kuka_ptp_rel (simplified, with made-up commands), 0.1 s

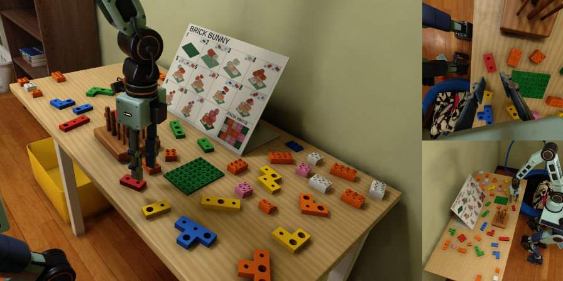R joints 4 21 2 132 -2 27 61, 378 -13 74, -1 0 -100, 87 49 -1, 42. Torso joints 293. Base. Camera 119 -584 539, 52 67 -53, 81 -58 7

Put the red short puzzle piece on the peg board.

PTP_REL {A1 0.60, A2 0.42, A3 0.32, A4 0.01, A5 0.38, A6 -0.54, A7 -0.63}
